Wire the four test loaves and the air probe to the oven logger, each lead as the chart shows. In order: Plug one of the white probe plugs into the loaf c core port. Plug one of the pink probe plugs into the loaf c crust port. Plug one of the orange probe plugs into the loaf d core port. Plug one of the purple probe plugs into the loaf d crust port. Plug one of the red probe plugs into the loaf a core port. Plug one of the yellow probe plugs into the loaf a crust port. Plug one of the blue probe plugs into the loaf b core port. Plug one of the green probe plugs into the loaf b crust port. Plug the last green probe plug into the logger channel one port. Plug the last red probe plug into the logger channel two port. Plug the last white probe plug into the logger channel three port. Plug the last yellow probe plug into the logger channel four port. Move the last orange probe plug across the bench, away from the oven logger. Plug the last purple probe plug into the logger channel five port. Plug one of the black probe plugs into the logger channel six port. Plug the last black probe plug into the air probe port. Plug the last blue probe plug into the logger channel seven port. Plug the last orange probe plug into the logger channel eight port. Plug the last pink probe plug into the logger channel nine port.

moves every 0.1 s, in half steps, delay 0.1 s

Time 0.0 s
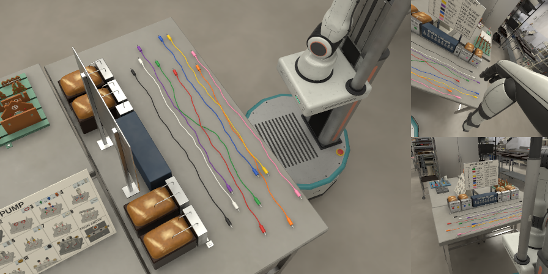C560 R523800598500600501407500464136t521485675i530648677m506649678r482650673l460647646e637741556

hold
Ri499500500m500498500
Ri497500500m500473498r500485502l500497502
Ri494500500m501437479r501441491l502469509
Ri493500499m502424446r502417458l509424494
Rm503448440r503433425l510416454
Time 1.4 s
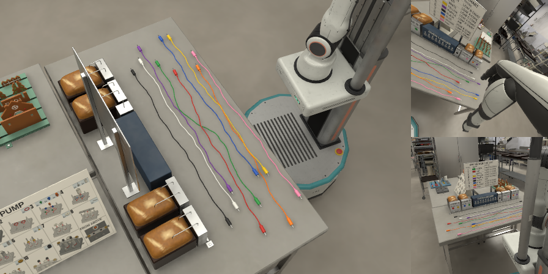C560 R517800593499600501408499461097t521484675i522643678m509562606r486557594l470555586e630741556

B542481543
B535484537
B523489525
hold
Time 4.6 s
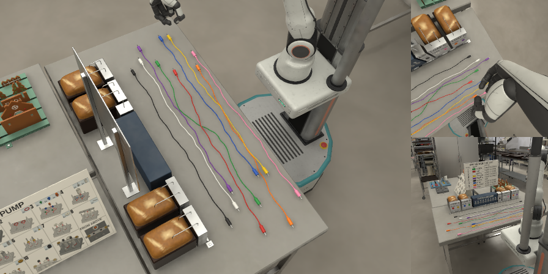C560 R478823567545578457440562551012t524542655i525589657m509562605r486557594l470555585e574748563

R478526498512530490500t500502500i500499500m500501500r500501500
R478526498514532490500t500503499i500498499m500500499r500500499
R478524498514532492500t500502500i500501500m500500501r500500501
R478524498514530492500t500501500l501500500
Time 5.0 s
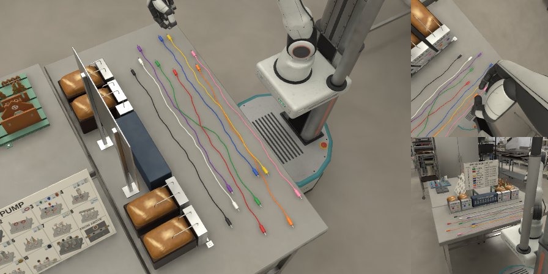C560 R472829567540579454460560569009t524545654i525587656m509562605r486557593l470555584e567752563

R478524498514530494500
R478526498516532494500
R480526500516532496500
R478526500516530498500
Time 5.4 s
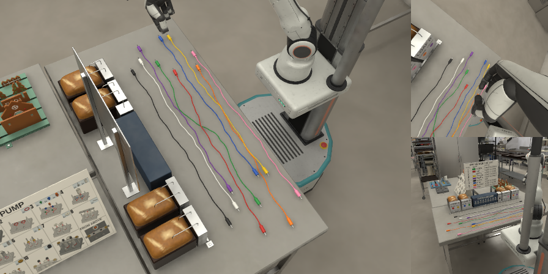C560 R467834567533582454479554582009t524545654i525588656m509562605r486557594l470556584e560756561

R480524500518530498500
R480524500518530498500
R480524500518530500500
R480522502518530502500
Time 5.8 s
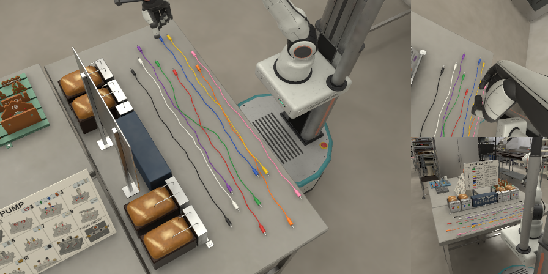C560 R461841568523589459503541591009t524545654i525588656m509562605r486557594l470556584e553761559

R480522500520530502500
R482522502520528504500
R482522502520528504500
R482520502520528506500
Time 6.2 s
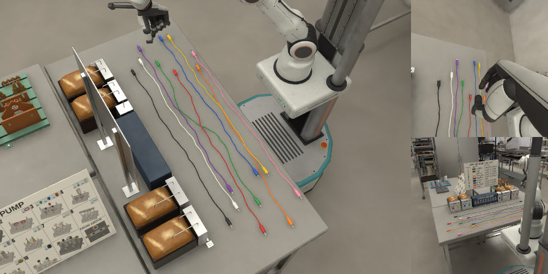C560 R456846569513594468521529593009t524545654i525588656m509562605r486557594l470556584e548766556

R482520502520528508500
R484518500520528508500
R484518500520526508500
R484518502522526508500
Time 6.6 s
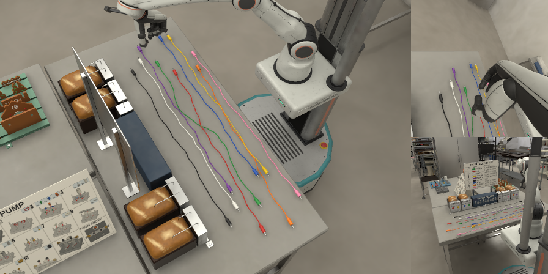C560 R450851570502599483542515589009t524545654i525588656m509562605r486557594l470556584e543771553

R484516502522526510500
R486516500522526512500
R488514500522526514500
R486512500522526514500
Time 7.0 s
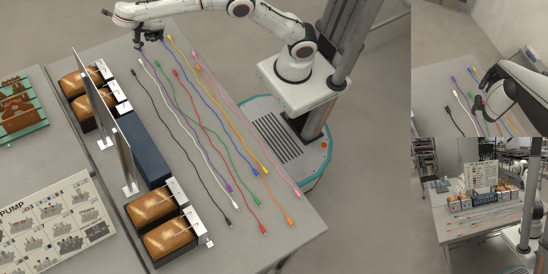C560 R447854571493600499557505582009t524545654i525588656m509562605r486557594l470556584e538776550

R486512500520524514500
R488512498520524516500
R490510496522522518500
R490508496522522516500
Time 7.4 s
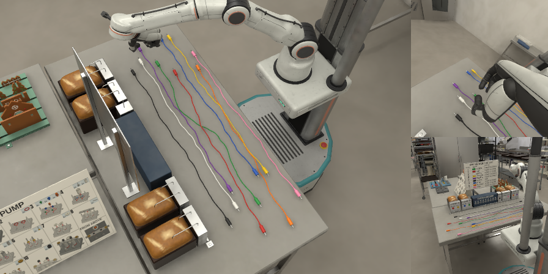C560 R443857572483597517571500570009t524545654i525588656m509562605r486557594l470556584e535782546

R492508496522522518500
R492510496520520518500
R496504498512512512500
hold
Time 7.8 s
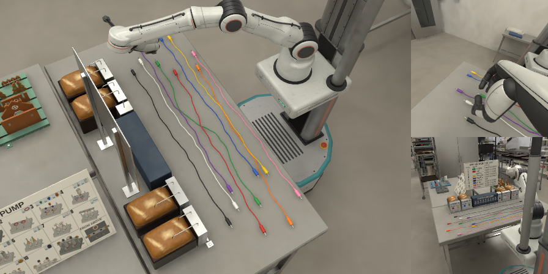C560 R440859572475590535581500558009t524545654i525588656m509562605r486557594l470556584e532787543

hold
hold
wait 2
R504498500
hold
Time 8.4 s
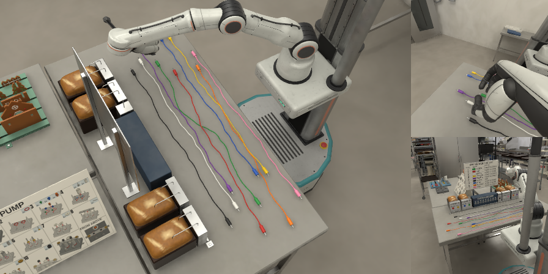C560 R440859572475590535582500558009t524545654i525588656m509562605r486557594l470556584e532787543

R504496500
hold
hold
hold
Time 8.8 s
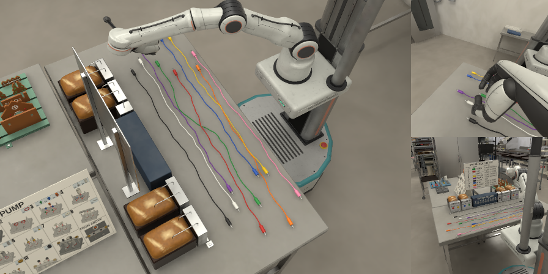C560 R440858572475590535582500558009t524545654i525588656m509562605r486557594l470556584e533787543

R502504500
R502516500e498522500
R502530500e498540500
R502542500e498548500
R502550500e498548500
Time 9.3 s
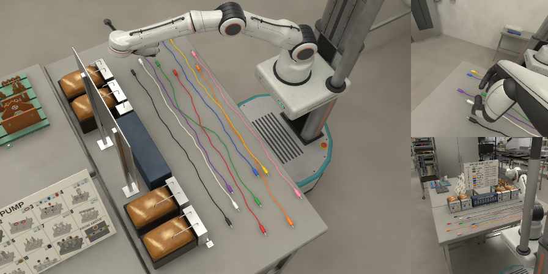C560 R440865572475590535582500558009t524545654i525588656m509562605r486557594l470556584e532793543

R504554500e496550500
R502548502e498548500
R502542502500500500500e498546500
R504534500e500542500
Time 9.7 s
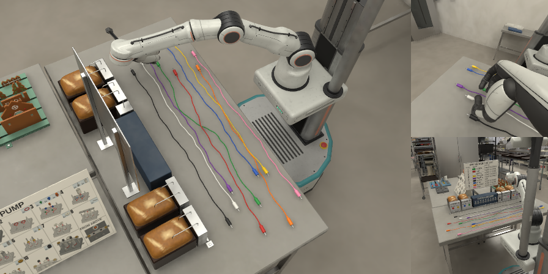C560 R440876572475590535582500558009t524545654i525588656m509562605r486557594l470556584e532804543

R502518500e500532500
hold
hold
hold
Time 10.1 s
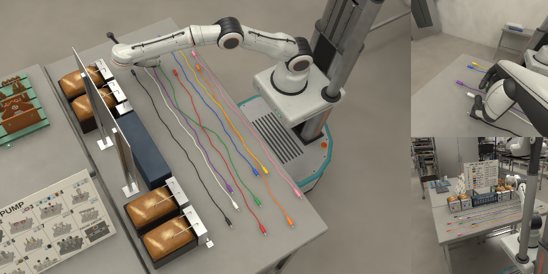C560 R440879572475590536582500558009t524545654i525588656m509562605r486557594l470556584e532807543

hold
hold
R504522500
R504544500
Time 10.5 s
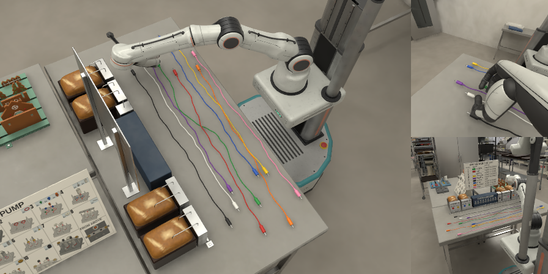C560 R440879572475590535582500558009t524545654i525588656m509562605r486557594l470556584e532808543

R502548500
R502536500
R502518500
R502506500
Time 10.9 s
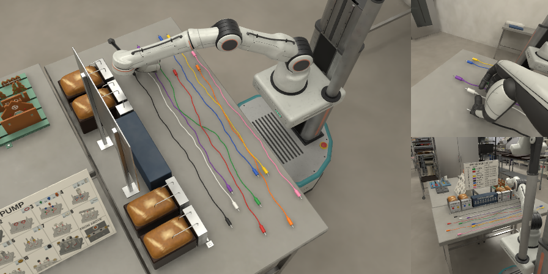C560 R440889572475590536582500557009t524545654i525588656m509562605r486557594l470556584e531810543

hold
hold
R498504518
R495512536500502500500
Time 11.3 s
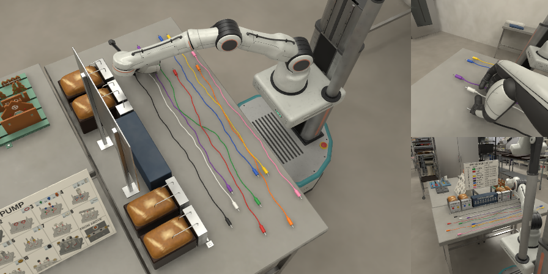C560 R440890573475590536582500558009t524545654i525588656m509562605r486557594l470556584e531810544

R495522540
R497526532
R500530520
R500530510
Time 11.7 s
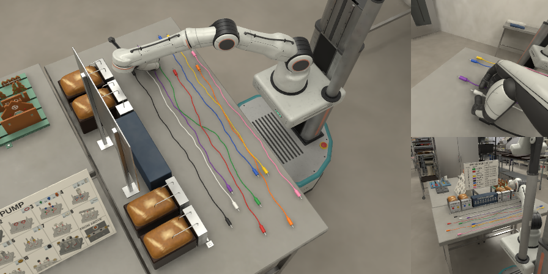C560 R439896580475590536582500557008t525545654i525588656m509562606r486557594l470556584e529813547

R502520502
hold
Rm500500499r500500499
Rt500502500i500498500m500500496r500501496l500500497
Rt500505499i500495499m500499495r500500496l501500496
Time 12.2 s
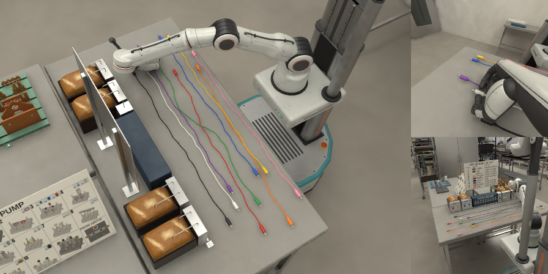C560 R439896580475590536582501557008t525546653i526588655m509562604r486557593l470556583e529813547

R502512500500504498500t500510497i501491497m500500495r500500496
R502504496500508498500t500513496i501489496m500500495r500500496l501501496
R502502496500506500500t500511497i501490497m500500496r500500496
Rm500500496r500501496l501501497
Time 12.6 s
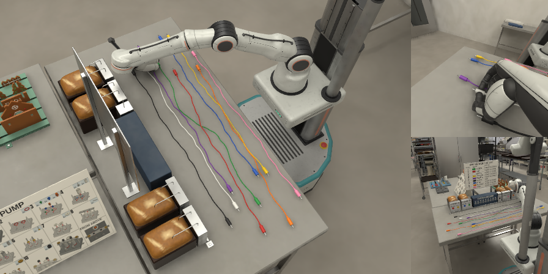C560 R439896580477590537584500554000t526553651i526582653m509562597r486557587l470556578e528816547

Rt501510497i502490497m500500496r500501496l500501497
Rt501511496i502489496m500500496r500501496l500501497
Ri502488495m500501496r499501496l500501497
Rt501512495m500501497l500501497
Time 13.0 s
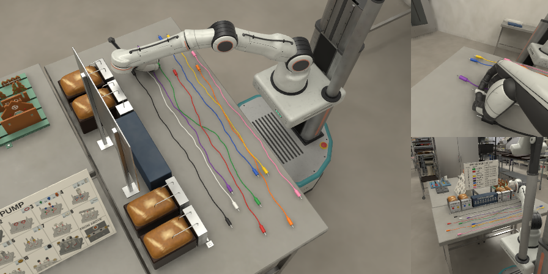C560 R439896580476590537584500554000t526554653i526581654m509562592r486558582l470558574e528816547

Ri502488495m500502498r499502498
R504502498
R504494498
R502480498t501513494i502487494m500501499r500502499l500501500
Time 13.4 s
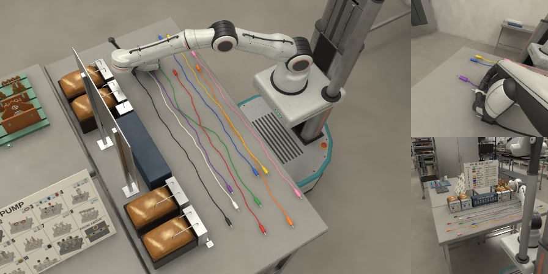C560 R439896580477590537584500554000t525553653i526581655m509564590r486560580l469559572e528815547

R504460498498492502500t501512495i502488495
R506444496496484502500t501510496i502490496r500501499
R512442484492478504500t501508497i502492497
R515452470490472504500t501510495i502491495
